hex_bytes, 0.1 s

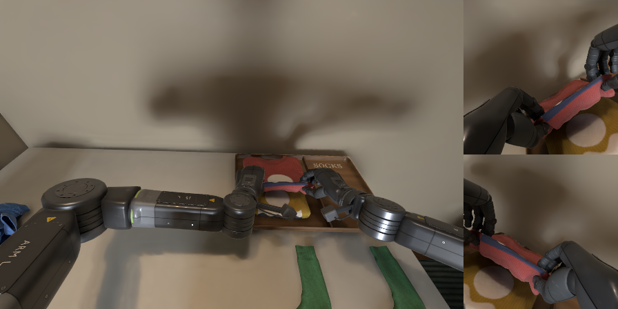R 244 472 401, -25 85 45, -11 -49 86, 3, tips 18 44 121, 21 63 126, 4 61 126, -12 56 122, -27 56 110. L 100 472 403, 26 85 45, -12 49 -86, 3, tips 17 -42 122, 20 -60 126, 4 -59 126, -12 -54 122, -28 -55 109. Base. Head 0 36. Camera 1341, 2 65 76, 100 -3 0

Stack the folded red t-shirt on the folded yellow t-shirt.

8017A48198147FD7FDFFF80080080080080080080080080080080080080080080080685A8217E87F7801FFF800800800800800800800800800800800800800800800800800800800800
